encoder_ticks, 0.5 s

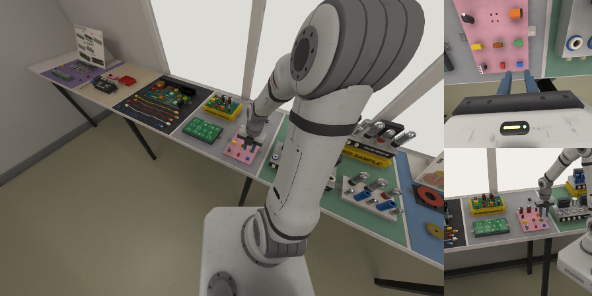R joints -3 14 131 0 34 31, 435 17 98, 0 0 -100, -48 -88 0, 27. Torso joints 521. Base. Head 0 53. Camera -1 150 682, 60 0 -80, 0 -100 0
2019,2213,3544,2050,2437,2401,27,521,0,0,2048,2048,2650

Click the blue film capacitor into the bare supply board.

2019,2237,3553,2048,2402,2401,27,521,0,0,2048,2048,2650
